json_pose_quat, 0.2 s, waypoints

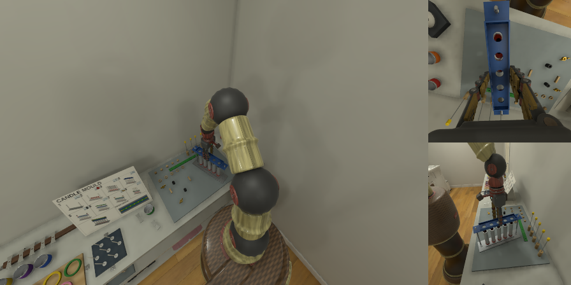R 540 -188 221, 0 0 -100, -29 96 0, 49. Base. Camera 41 142 1057, 52 -39 -76, -60 -80 0
{"arm": {"position": [0.540, -0.188, 0.221], "rotation": [0.002, 0.147, -0.989, 0.000], "gripper": 0.049}, "base": [0.000, 0.000, 0.000]}

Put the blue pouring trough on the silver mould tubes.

{"arm": {"position": [0.540, -0.188, 0.217], "rotation": [0.002, 0.159, -0.987, 0.000], "gripper": 0.043}}
